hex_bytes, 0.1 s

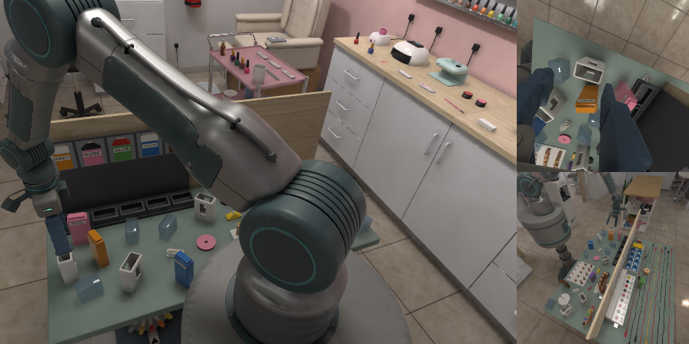R -410 730 607, 4 100 2, -49 0 87, 73. Base. Camera 878, 7 63 77, 99 -12 0

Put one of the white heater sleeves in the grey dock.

8047FF81A800800800306800800800
